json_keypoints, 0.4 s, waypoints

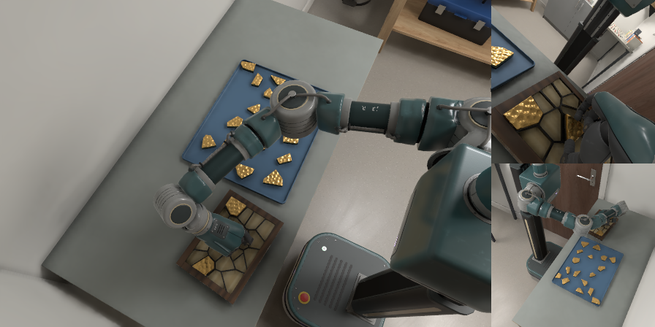R 419 151 892, -1 0 -100, -99 -13 1, 21, tips 16 22 107, 17 70 108, 6 45 62, -10 43 56, -22 42 51. Base. Camera 299 309 1759, 19 -38 -91, -89 -45 0
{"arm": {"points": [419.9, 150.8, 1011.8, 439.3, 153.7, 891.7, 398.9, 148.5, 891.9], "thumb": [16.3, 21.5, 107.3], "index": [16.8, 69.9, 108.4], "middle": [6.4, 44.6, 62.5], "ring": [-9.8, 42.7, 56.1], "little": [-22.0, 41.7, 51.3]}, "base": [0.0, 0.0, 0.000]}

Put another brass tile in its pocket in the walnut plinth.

{"arm": {"points": [419.8, 150.7, 1004.2, 431.6, 151.8, 884.1, 406.2, 149.0, 884.3], "thumb": [16.4, 33.4, 103.2], "index": [18.8, 58.0, 103.4], "middle": [6.4, 44.6, 62.4], "ring": [-9.9, 43.2, 56.5], "little": [-21.7, 41.7, 51.3]}, "base": [0.0, -0.5, 0.000]}
